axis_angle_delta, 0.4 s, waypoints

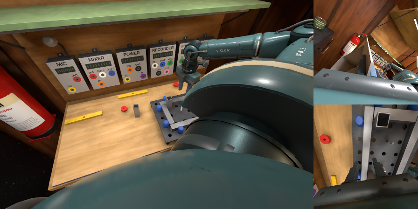R 290 -510 128, 0 1 -100, -97 22 0, 40. L 293 539 409, 70 -71 -1, -62 -62 48, 3. Base. Head -49 48. Camera 81 -59 551, 44 -50 -74, -75 -66 0

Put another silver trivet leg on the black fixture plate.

right position: 8.6 8.2 -0.3; rotation: 0.11 0.06 0.99 27.9
left position: 0.0 0.0 0.1; rotation: -0.86 -0.51 0.01 0.8; gripper: 0.0
base: 0.0 0.0 0.0
